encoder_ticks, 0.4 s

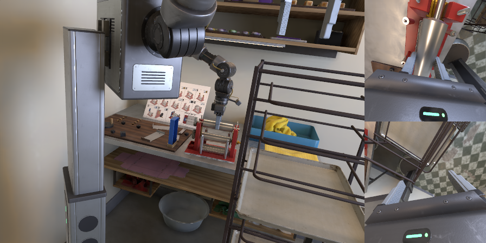R joints 9 139 21 125 -76 55 139, 301 -414 1450, 0 0 -100, 0 -100 0, 110. L joints 84 20 -112 77 -65 -1 -73, 570 202 981, 0 0 -100, -66 -75 -1, 44. Torso joints 929. Base. Camera -226 -862 1423, 46 83 -32, 89 -45 10
2145,3634,2282,3476,1185,2678,3625,110,3005,2278,772,2927,1305,2041,1212,44,929,0,0,2048

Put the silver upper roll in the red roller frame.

2148,3632,2280,3477,1184,2678,3624,110,2983,2271,765,2906,1322,2032,1200,34,929,0,0,2048
